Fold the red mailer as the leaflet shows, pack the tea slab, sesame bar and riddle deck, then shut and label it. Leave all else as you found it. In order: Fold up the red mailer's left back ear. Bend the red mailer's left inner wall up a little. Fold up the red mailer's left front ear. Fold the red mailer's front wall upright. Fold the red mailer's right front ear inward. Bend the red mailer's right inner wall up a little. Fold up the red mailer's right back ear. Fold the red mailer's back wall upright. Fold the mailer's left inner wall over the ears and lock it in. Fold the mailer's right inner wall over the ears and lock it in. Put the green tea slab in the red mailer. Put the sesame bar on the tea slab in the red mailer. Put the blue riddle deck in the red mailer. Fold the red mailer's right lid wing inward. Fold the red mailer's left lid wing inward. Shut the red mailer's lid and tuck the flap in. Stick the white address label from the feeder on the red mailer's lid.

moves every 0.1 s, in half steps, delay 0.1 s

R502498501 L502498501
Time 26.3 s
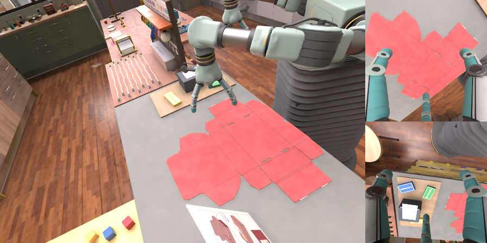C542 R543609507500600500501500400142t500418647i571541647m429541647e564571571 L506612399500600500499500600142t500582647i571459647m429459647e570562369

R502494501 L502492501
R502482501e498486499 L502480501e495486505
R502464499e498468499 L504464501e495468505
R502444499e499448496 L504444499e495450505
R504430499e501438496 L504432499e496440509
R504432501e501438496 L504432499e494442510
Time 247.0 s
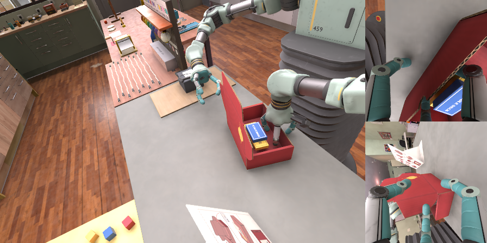C542 R502624420513534407545581536071t500457647i538522647m463522647e525588536 L561656383500600500462500407068t500542647i537478646m466479646e599575329

R567492496495500528500
R570496491496500524500 Lm490500503
R568500482498500515500m497500500 Lm489500503
R560504469499500504500
R548504456502500493500m496501501 Lt500502501m488500503
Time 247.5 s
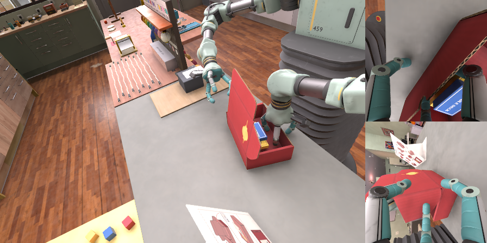C542 R514623418508534406532588534069t500457647i538522647m465521646e526585539 L561656384500600500462500407068t500543647i537478646m466479646e599575329

R536502443503500489500m494502501
R524500435503500489500m493502501 Lm487499502
R516500438t500503499i496498499m501498500 Lt500501500m486499502
R511500447t500510498i487493497m512492498
R510500460t500519495i477487492m524486492 Lm485499502
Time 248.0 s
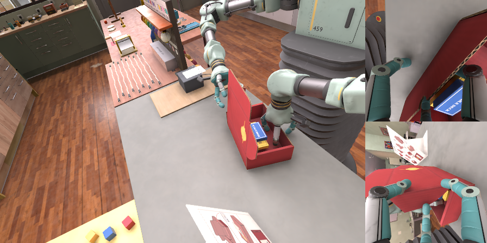C542 R521624409510534406536586535069t500457646i537521647m464521646e520580529 L561656384500600500462500408068t500543647i537478646m465479646e599575329

R508500469t500530490i465480483m536479482 Lt500502501m485499503
R510500475t500530487i466480479m536479477 Lm484499503
R506498478t500516493i478490488m520488488
R505498480t500508500i488498498m510493497 Lm483498503
R503498481t500500504i499508506m503496503 Lm483498503
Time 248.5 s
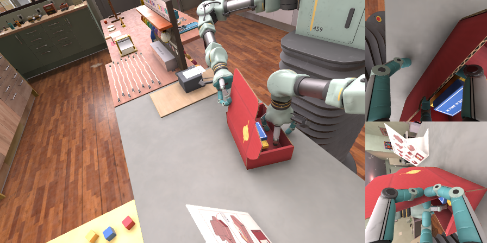C542 R523624402509534406536586535005t500486637i509498634m493505636e517577522 L561656384500600500462500408068t500543646i537478646m465479646e599575329

R501498479t500500501i500503503m501498501 Lm483497503
R501500481t500500497i500499497m500499497 Lm485496502
R502500483t500493503i505509507m492502506 Lm488496502
R501498487t500460509i490502499m507494498 Lm490496502
R501498489t500475508i476494487m522485485 Lt500496500i496503500m504500501
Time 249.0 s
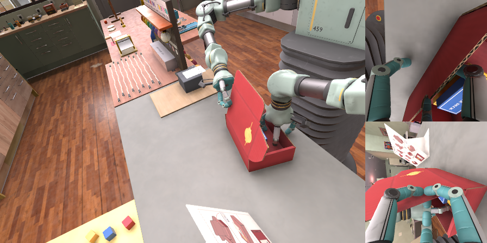C542 R522624400509534406536586535009t500485640i511499638m492507639e516576519 L560656383500600501462501408074t500544647i537478646m457479647e599575329

R500498492t500493501i470489477m528482476 Lt500490498i488507498m515506498
R500498492t500514496i471491477m525485477 Lt500484496i481511495m524512495
R500494492t500514496i470494478m525487478 Lt500484497i483510495m525513495
R500494492t500502499i474499485m521491485 Lt500492499i495503499m518510498
R502492491t500503498i469497478m526489478 Lt500499501i506497502m503502501
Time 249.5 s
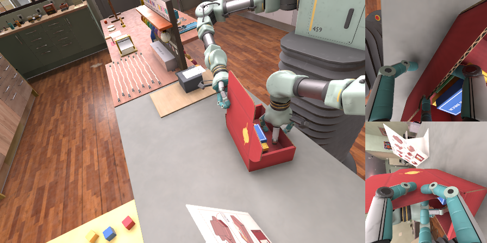C542 R522625399510534407537586535016t500471645i510491638m495498638e516577518 L559657383500600500462500407046t500535644i521488643m471483644e599575329

R502492491 Lt500506503i515491504m489493504
R500492492t500518491i458491472m537483472 Lt500512504i516491504m482489505
R497492490t500518491i455489470m540481469 Lt500513504i512493502m480487504
R497492488t500515492i455490467m541482466 Lt500513504m479486504
Rt500512494i457493463m542480458 Lt500512503m480486503
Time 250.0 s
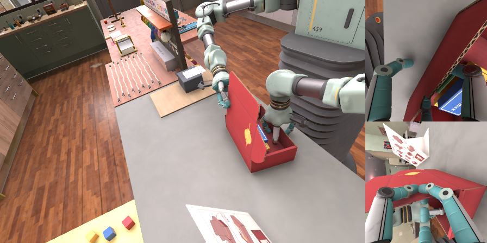C542 R522624398510534407537586536013t500475642i507487640m495498642e516577518 L560656383501600498462499407054t500537645i533481646m473486644e598574330

Ri457495460m542480454 Lm482487503
Rt500514493i456495459 Lt500511502m484487502
R496492495i456496459m541480453 Lm485488502
Lt500511502m487489502
Rm541480452 Lt500511502
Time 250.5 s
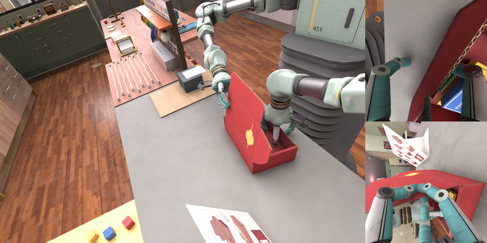C542 R521624398510535407538585536015t500475643i506484643m497497646e516577517 L560656384500600499462499408070t500541646i537478647m460478645e599574329

Rt500512494i457497461m540480455 Lt500511502m491491503
R496494495497498505500t500509496i458499465m539481459 Lm493493503
R496494493497496505500t500506497i465497474m531484472 Lt500511501m496494502
R494494491497492505500t500502499i488498493m512494492 Lt500510501m498496502
R493492489499492504500t500499500i501500500m500501500 Lm500497502
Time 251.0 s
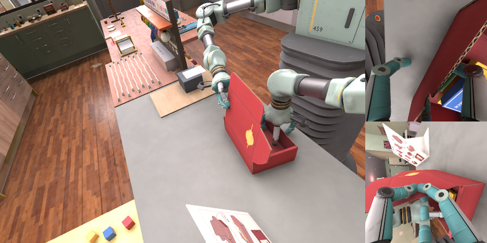C542 R521624397511534407537586536016t500474643i506484643m496497646e516579518 L560656384500600500462500408077t500544647i537478647m455474647e599575329

R493494489500492506500t500499500i501502500m499501500 Lt500508501m502498502
R495494489500492506500t500501500i499501500m500499500 Lt500507501m503499502
R497496490499490504500t500500499i500501499m499498499 Lt500505501m505500502
R497498490499490502500t500497500i502502500m498499499 Lt500504501m506501502
R500498492499492502500t500489502i514512501m487508498 Lm508502502
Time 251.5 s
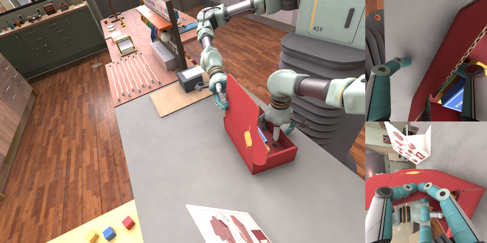C542 R520624396515534407532587538018t500472643i508485644m494500647e517584518 L560656384500600501462501407078t500547647i537478647m455474647e599575329

R502498491499494502500t500489503i515521502m483512498 Lt500503500m509503501
R502500493t500483503i520524502m478516498 Lt500502501m510503501
R502500493t500484502i512518502m480515498 Lm512504500
R505500495500498500500t500485501i506512502m483512498 Lt500501501m513505500
Rt500509500i503509501m493505501 Lt500500501m514506500
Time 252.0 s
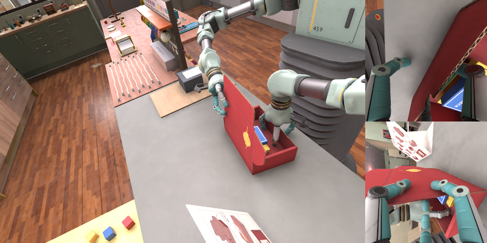C542 R520624395519534408530587538055t500453647i527508645m472515644e517587517 L560656384499600501463501407078t500547647i537478647m456474647e599575329

R506500498t500511500m496502503 Lt500499500m516507500
R507500502t500511500m497501503 Lm517508499
R505500505t500504499i491496498m506496500 Lt500498500m518509499
R504500507 Lt500498500m519510499
R501498512t500505498i488494497m510494498 Lt500497500m519511498
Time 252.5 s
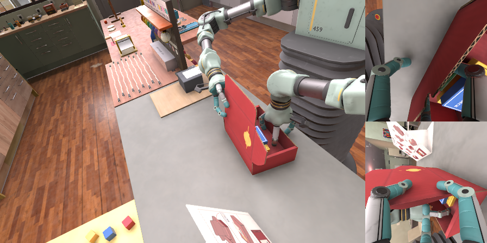C542 R520624395520534408530587538062t500459647i529516646m463521646e517588517 L560656384499600501462501407077t500546647i537478647m457474647e599575329

R498496521t500506499i489496497m511494498 Lm520512498
R492496533t500504499i494499498m509496498 Lt500496501m520512498
R488496547t500499500i504506500m505498499 L514520496m516510498
R478496570t500497500i512510501m502500499 L514500498t500497501m511508499
R471496593t500497500i512511501 L514474498502498491500m504504500
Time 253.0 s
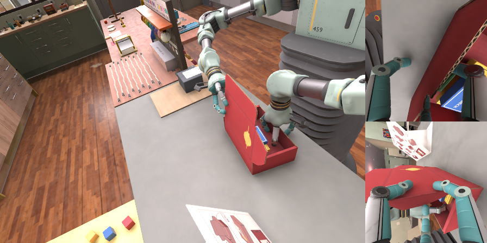C542 R519624399520534408530587538061t500460646i527511646m458523647e518588521 L560656383499600500462499408063t500543646i537478647m473483645e599575329

R465494615504502499500t500499500i509508500m508498499 L512434497504494493500m499500501
R473494623511504495500t500498500i506505500m508498499 L505394495503490497500m498497500
R501492601527508486500i503502500m501500500e531480560 L502374493501486498500t500501500m496496501e512418492
R529494567542514478500i501501500e505410532 L502376491499484498500m491494501e515416494
R547494535553520473500t500497500i503502500m496502500 L506390484499486498500m491495501
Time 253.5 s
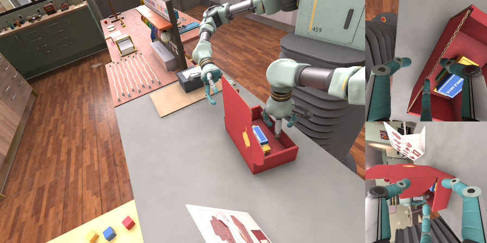C542 R514624420519538410533584542073t500455646i539522647m463522646e526587538 L561644383503600500466501406061t500541647i537478647m473484646e600566328

R554496514557526472500 L515416465502490499500m493496500
R558494509559530472500i502501500 L528440443502494499500
R561494504559530474500t500496500i503502500m496502500 L540456427502496499500m498499500
R565494501558534476500e474422441 L551468414
R566496501560538477500t500499500i501500500m499501500e471434423 L559476403500498500500
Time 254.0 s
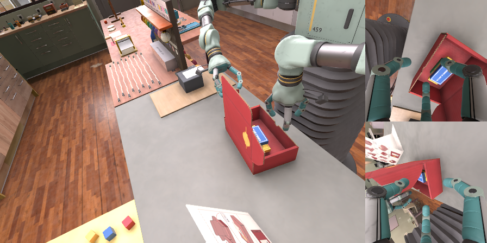C542 R523624425516565425554557561080t500452646i542524647m459524646e523565535 L564627375503600501473502404069t500542647i537478647m464479647e609555323

R574496499565546480500t500496500i504502500m496502500e467434401 L564482392
R578496496569552481500t500499500i501500500m499501500e466422368 L569484380
R583496494573558486500t500494500i505503500m495503500 L565484374505510509500
R587496491574562490500t500499500i501501500m499500500 L557486375512528522500
R589500478574564497500t500494500i506504500m494503500 L539490390519548538500
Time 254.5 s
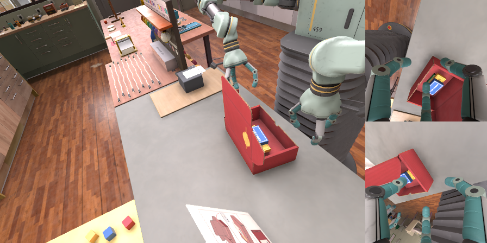C542 R538625425509590457579520558089t500447646i545526647m455526646e517551516 L576623354503600502473502404069t500542647i537478647m463479647e632553313

R588502457569564502500t500498500i501501500m499500500 L518494414522562552500
R573508426555552504500t500493500i506504500m493504500 L500498440521568561500
R551512397534534503500t500498500i501500500m499501500 L488502456516570568500
R531516378517516502500t500493500i507504500m493504500e537510339 L481502468510568574500
R518516369t500497500i501500500m500501500e539522361 L476502473506566577500
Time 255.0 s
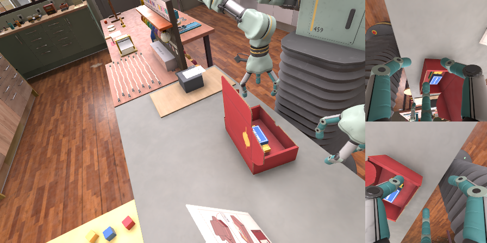C542 R553626416500600498596501528102t500440647i551529647m449529647e519540473 L579622337474594520437499422069t500542647i537478647m463479647e663562308

R509516367t500493500i507504500m493504500e541524377 L475502478501562579500
R501516367 L474502480497558580500
R483520382t500495500i506503500m494503500 L476502480493552581500
R455526404t500496500i504503500m496502500 L476504482490544579500
R437528430m497502500 L477504483487538576500
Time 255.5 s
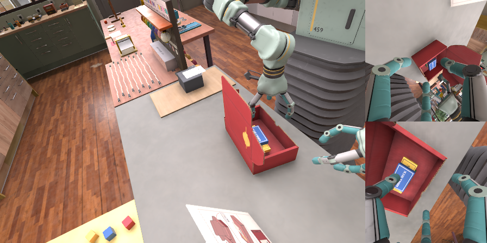C542 R555630390500600501597500525118t500433647i558533647m442533647e527544448 L573623332442571541420461454069t500542647i537478647m463479647e677571309

R445520459 L475504486485532575500
R468510482 L475502486485528575500
L480502489486520564500
L490500492491512544500
hold
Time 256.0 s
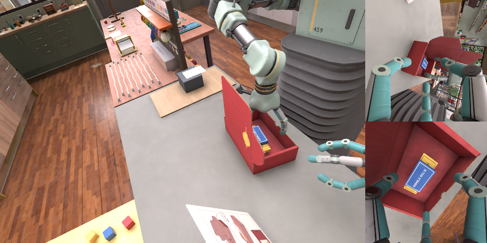C542 R546634380500600500597500525124t500430647i560535647m440535647e529549443 L568623329424540551442422476069t500542647i537478647m463479647e680579310

hold
hold
hold
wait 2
L500496506
L500496508
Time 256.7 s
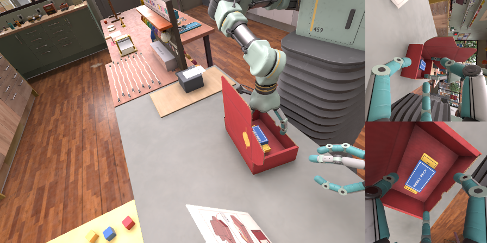C542 R546634380500600500597500525124t500430647i560535647m440535647e529549443 L567623328422534552450416479069t500542647i537478647m463479647e680582311

hold
hold
hold
hold
R501520502t500497500i503501500m497501500
R503542503m497502500
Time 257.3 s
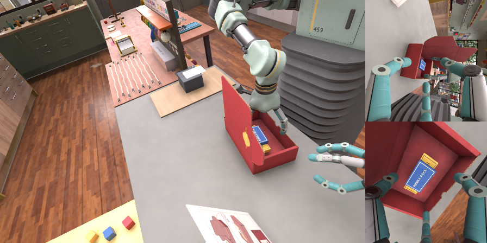C542 R546634380500600500597500525124t500430647i560535647m440535647e529549443 L567623329422534552450416479069t500542647i537478647m463479647e680582311

R503560503t500495500i505502500m495503500
R503560503t500497500i503502500m497502500
R501550502t500495500i504503500m496502500
R501538504t500497500m498501500
R501530504t500495500i505503500m496502500
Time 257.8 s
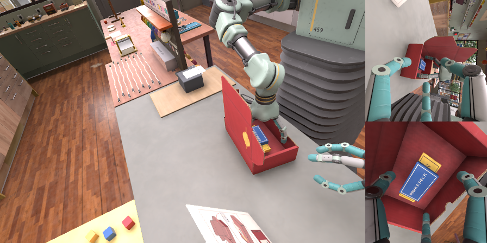C542 R546645380500600500597500525138t500423647i567539647m433539647e529556442 L567623329422534552450416479069t500542647i537478647m463479647e680582311

R501524504t500497500i502501500 L501496504
R501524502t500495499i504502499m495503499
R501524502m497502499
R501524502t500495497i505503497m495503497
R501524504t500496498m497502498
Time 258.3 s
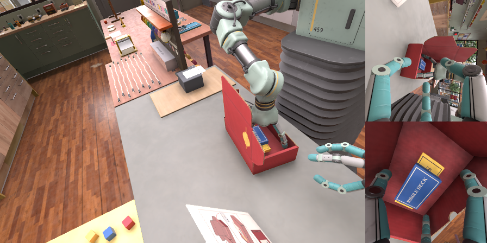C542 R546650380500600500597500525142t500417646i572542646m428542646e528560441 L567623329422534552450416479069t500542647i537478647m463479647e680582311

hold
hold
R501500502
hold
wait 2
R497496511500484500500
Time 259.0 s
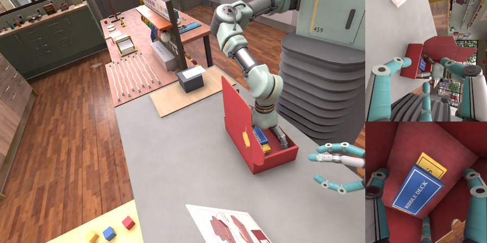C542 R546653380500600500597500525142t500413644i575544644m425543644e529563440 L567623329422534552450416479069t500542647i537478647m463479647e680582311

R491496521500468500500
R486496531500454500500
R484498533499450498500
R484498533499448498500
R484498531500448500500t500498499m500503499
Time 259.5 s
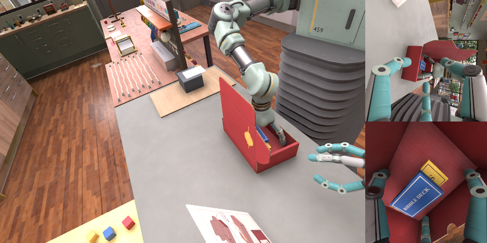C542 R544653384500600500588500547142t500415645i575544644m425541644e527562443 L567623329422534552450416479069t500542647i537478647m463479647e680582311

R484498531500448500500m500504499
R481498530500450500500t500497498
R481498530500450500500t500496498m499505499
R479498530500450500500
R479498530500448500500t500495498m499506498
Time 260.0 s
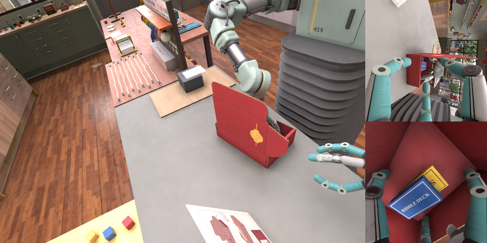C542 R540653389500600500567500574142t500415644i575544644m425541645e524560448 L567623329422534552450416479069t500542647i537478647m463479647e680582311

R481498530500450500500
R487498522500464500500m499507498
Rt500495497m498507497
hold
Rt500494497m497507497
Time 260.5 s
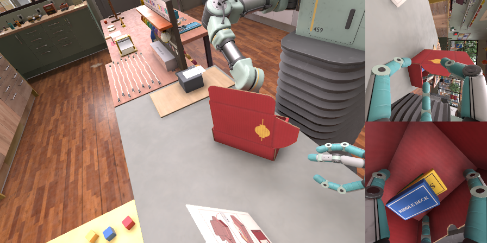C542 R537653393500600500545500589142t500415644i575544644m427542645e522559452 L567623329422534552450416479069t500542647i537478647m463479647e680582311

Rm496507497
Rm496508497
R501504502t500494498m495508496 L487498506501498498500
R501516502t500495498 L465500509505496496500
R501530504t500495498 L455500510507494494500
R501542504t500496498m495508495 L463500508
R501538504m496508496
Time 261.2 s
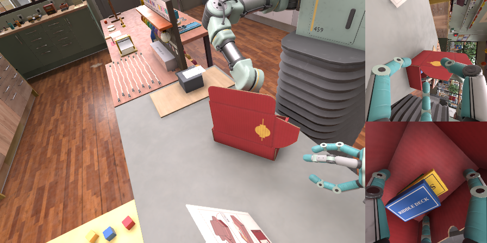C542 R537655393500600500546500589142t500415644i575544644m425543644e522560452 L563623329421534552449417476069t500542647i537478647m463479647e676583310

R501526504t500497499
L501498502
hold
Rt500497499i499499501m498506498
Rt500498499
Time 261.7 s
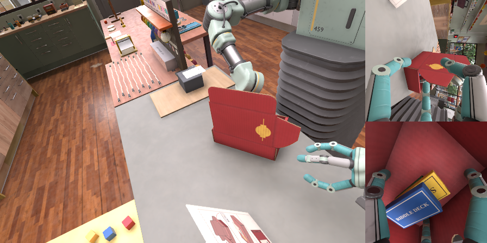C542 R537657393499600498546502589142t500416645i576544643m424544643e522562452 L561623330421534551448418475069t500542647i537478647m463479647e674583310

Ri498499501
hold
Ri498498502m498505499 L498498501
Rt500497500m499505499 L498498499
Ri498497502
Rm499504499
Rt500497499i497497502
hold
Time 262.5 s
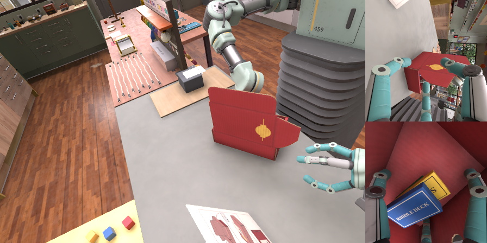C542 R537657393499600498546502589142t500416645i576544644m424545644e522562452 L561624329421534551448418475069t500542647i537478647m463479647e674583310

Rt500496498
Rm500504498 L495498505
Ri497497502m500503498 L479498522502498499500
Rt500496498 L459498540502496499500
R502522506t500496498i496497502 L454498558500496500500
Rt500496498i496497502 L461498564496496501500
L487496566489498507500
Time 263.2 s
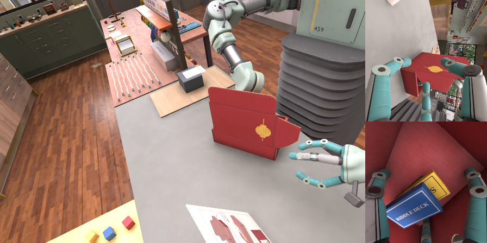C542 R537657393499600498546502589142t500415645i576544644m424544643e522562452 L556624334420534550448419474069t500542647i537478647m463479647e670584309

Rm501503500 L509494564480498512500
Ri496497502 L524494564477498515500m499500500
Ri495497502 L524496566477500515500
L514498567486500510500
Rm501503500 L499502566495500504500m497498500
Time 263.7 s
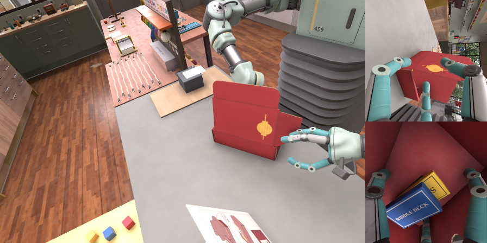C542 R537657393499600498546502589142t500415645i576543643m424544643e522562452 L557623346417534545454413483068t500542647i537478647m465480647e671583309

Ri495497503m502503501 L484504562505500496500m496498500
L468502556511500493500m496498500
L455502549m494498501
Ri494497503 L449500543507500496500t500497499i497502500m497500501
L456500537t500494499i494504499m504504500
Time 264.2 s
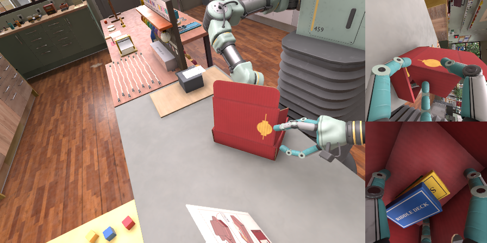C542 R537657393500600498546502589142t500415645i576543643m424544644e522562452 L554624357418534545454413482067t500542647i537478647m467479646e663579308

L464500528t500487497i485509496m515510496
Rm503502500 L475498521t500477493i473516490m528517489
Rt500496499 L478498518t500467486i463522479m539524477
L481500515t500476489i473515485m528517483
Ri493497504m503502501 L483498513t500490496i486505493m514509492
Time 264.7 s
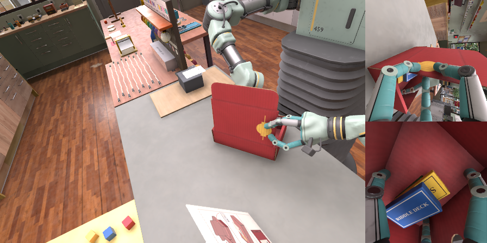C542 R537657393499600498546502589142t500415645i576543643m424544643e522562452 L547624363418534546454414480018t500520641i515494639m487492639e653576308

L484498509t500502502i499497502m503503500
L482498509t500509507i509492509m492497507
Rm504502501 L480498510t500515508i516487511m484493510
Rt500495498i493497503m504502502 L484498509t500511507i514488510m485493509
L488498503t500534505i492501498m506504498
